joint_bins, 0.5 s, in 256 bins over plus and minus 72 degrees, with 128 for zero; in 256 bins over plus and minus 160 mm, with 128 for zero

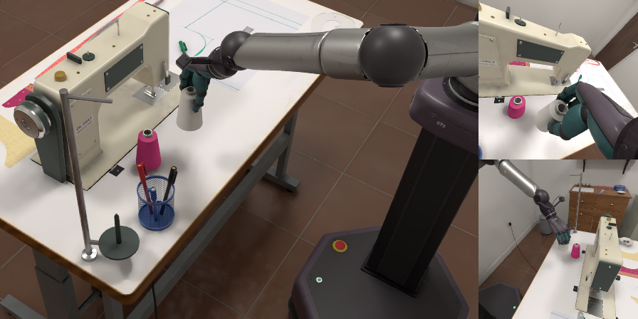R joints 22 71 -60 90 56 25 35, 283 -550 196, 15 -9 -99, -56 -83 -1, 40, tips 15 18 124, 21 73 126, 3 73 125, -12 67 122, -27 68 109. Torso joints 799. Camera 1183 33 1129, -62 -31 -72, -52 85 8

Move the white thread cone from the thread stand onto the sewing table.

142 138 137 128 135 117 130 66 128 128 128 128 128 128 128 128 128 128 128 128 128 128 128 127
